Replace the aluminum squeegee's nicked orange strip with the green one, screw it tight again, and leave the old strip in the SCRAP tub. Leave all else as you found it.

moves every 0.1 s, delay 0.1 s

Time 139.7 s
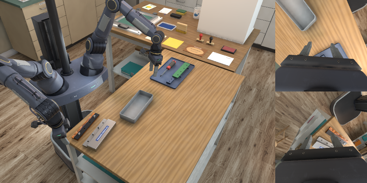C541 R415728419508598516464487593065e349651454 L531724545492598484467512594065e471629580

R494498484494479499500 L556505545506483500500
R494498484494480499500 L555505545505483500500
R494498484494480500500 L554507545505482500500
R494498484494480500500 L554509544505482499500
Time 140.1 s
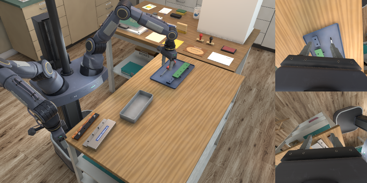C541 R413728412505599510438495579065e349653452 L554726563495599490444505583065e485639576

R494499485495480501500 L552512543505483498500
R494500485495480501500e500508495 L549515540505483498500
R495500487495479501500e499507496 L539517533505483498500
R495500490495481501481e499505497 L527516522504484498500
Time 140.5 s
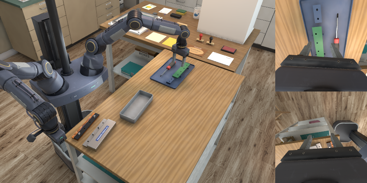C541 R411728405501600504418499557065e349655451 L575733579498600497426500567065e500655577

R497499495496486501500 L513510511503488498500
R498500498498492501500 L505505504502493498500
R499499500499496500500
L499500500500499499500
